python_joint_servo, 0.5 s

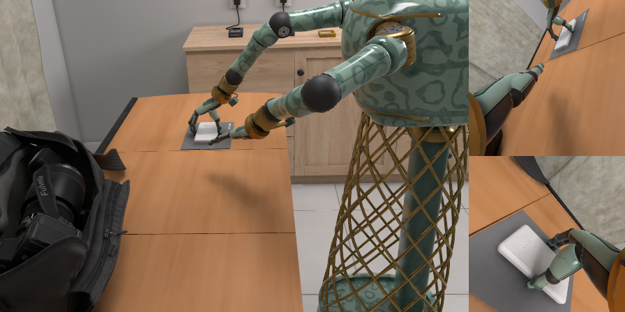R joints 91 -9 -20 58 -67 11 86, 541 -181 15, 0 0 -100, 100 -1 0, 64, tips 13 -1 105, 17 75 105, 3 76 105. L joints 79 46 67 110 23 37 -115, 426 102 61, 15 0 -99, -80 58 -13, 25, tips 47 -87 63, 22 -121 81, 4 -129 86. Torso joints 677. Camera 346 1244 656, 7 -89 -45, -100 -5 -5
right.servo_j([1.588, -0.157, -0.347, 1.011, -1.173, 0.196, 1.502])
right.gripper.move(0.064)
right.move_thumb(0.013, -0.001, 0.105)
right.move_index(0.017, 0.075, 0.105)
right.move_middle(0.003, 0.076, 0.105)
left.servo_j([1.384, 0.806, 1.168, 1.921, 0.403, 0.649, -2.016])
left.gripper.move(0.025)
left.move_thumb(0.047, -0.087, 0.063)
left.move_index(0.022, -0.121, 0.081)
left.move_middle(0.004, -0.129, 0.086)
torso.move(0.677)

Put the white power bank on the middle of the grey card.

right.servo_j([1.687, -0.176, -0.342, 1.123, -1.170, 0.218, 1.490])
right.gripper.move(0.081)
right.move_thumb(0.013, -0.010, 0.104)
right.move_index(0.017, 0.087, 0.105)
right.move_middle(0.004, 0.091, 0.105)
left.servo_j([1.385, 0.809, 1.168, 1.926, 0.402, 0.651, -2.015])
